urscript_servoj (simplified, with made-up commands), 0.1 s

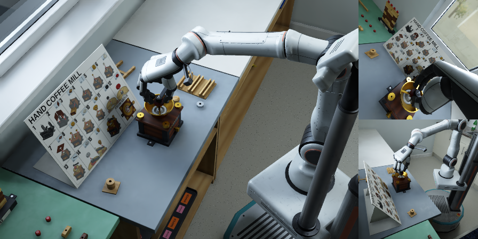R joints -28 -2 108 -4 44 -32, 539 291 172, 5 -7 -100, 74 67 -1, 28, tips 21 42 176, 34 92 178, 9 91 177, -14 58 90, -31 56 81. Torso joints 346. Base. Camera -442 979 1389, 52 -42 -74, -63 -78 -1
servoj([-0.4890, -0.0387, 1.8896, -0.0655, 0.7599, -0.5525])
rq_move(202)
set_thumb([0.021, 0.042, 0.176])
set_index([0.034, 0.092, 0.178])
set_middle([0.009, 0.091, 0.177])
set_ring([-0.014, 0.058, 0.090])
set_little([-0.031, 0.056, 0.081])
set_torso([0.346])
set_base([0.000, 0.000, 0.0000])

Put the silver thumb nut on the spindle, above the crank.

rq_move(203)
set_index([0.034, 0.091, 0.178])
set_ring([-0.014, 0.057, 0.093])
set_little([-0.030, 0.056, 0.084])
set_base([0.000, 0.000, 0.0001])
